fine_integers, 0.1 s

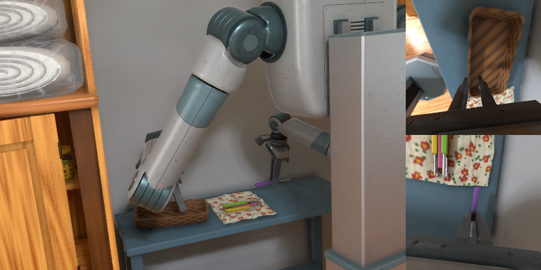R 601 -220 61, 29 -5 -96, 92 -25 29, 13. L 551 215 78, 11 -28 -95, 97 -18 17, 26. Base. Camera -785 769 650, 87 -43 -22, -46 -89 -8
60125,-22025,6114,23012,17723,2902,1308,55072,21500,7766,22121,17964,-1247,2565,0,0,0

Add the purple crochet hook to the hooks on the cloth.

57186,-13934,6235,22341,17602,3521,0,55090,21484,7756,22120,17963,-1245,2565,21,1,0
